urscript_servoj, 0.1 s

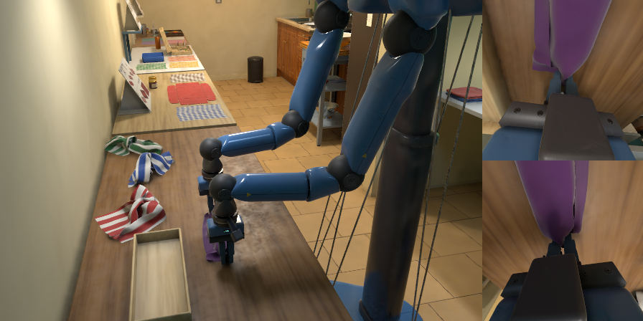R joints -16 14 78 0 -92 -73, 509 -91 818, 1 0 -100, 100 -1 1, 11. L joints -7 13 80 0 -93 -83, 512 165 817, 0 0 -100, -100 0 0, 12. Torso joints 744. Base. Camera 647 1065 1540, -18 -89 -42, -98 21 -2
servoj([-0.2821, 0.2513, 1.3583, -0.0002, -1.6013, -1.2800]) # right
rq_move(225) # right
servoj([-0.1165, 0.2211, 1.3970, 0.0021, -1.6168, -1.4572]) # left
rq_move(224) # left
set_torso([0.744])
set_base([0.000, 0.000, 0.0000])

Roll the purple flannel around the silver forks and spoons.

servoj([-0.2818, 0.2523, 1.3552, 0.0000, -1.5994, -1.2804]) # right
rq_move(229) # right
servoj([-0.1172, 0.2228, 1.3938, 0.0019, -1.6157, -1.4566]) # left
rq_move(229) # left
set_base([0.000, 0.000, 0.0004])
